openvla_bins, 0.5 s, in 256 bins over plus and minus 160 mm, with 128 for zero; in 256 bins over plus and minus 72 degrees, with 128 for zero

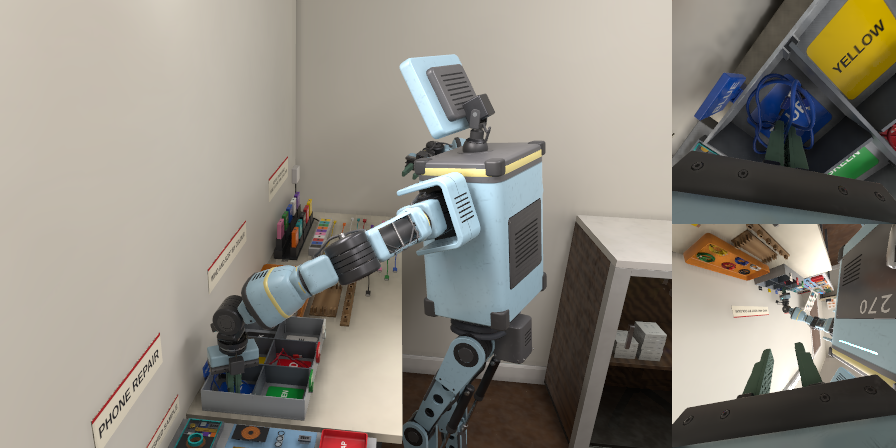R 262 -176 1948, -53 46 -71, 85 29 -45, 31. L -244 397 1314, -5 92 38, 92 -10 37, 3. Base. Camera 872, 3 -93 -35

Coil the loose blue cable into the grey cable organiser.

128 128 128 128 128 128 71 128 128 127 128 128 128 40 128 128 128
